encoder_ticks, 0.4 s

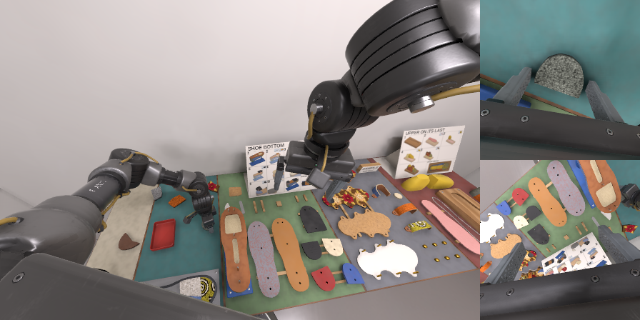R joints 140 11 -115 126 -49 32 -154, 378 -81 1286, 0 0 -100, 0 100 0, 110. L joints 66 30 -114 90 -53 -21 93, 436 244 818, 0 0 -100, 81 58 0, 84. Torso joints 904. Base. Camera 130 18 1603, 69 15 -71, 22 -98 0
3645,2171,742,3478,1488,2416,293,110,2799,2392,749,3075,1441,1812,3109,84,904,0,0,2048

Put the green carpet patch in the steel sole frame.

3645,2171,742,3478,1488,2416,293,110,2800,2392,750,3075,1440,1813,3109,61,904,0,0,2048
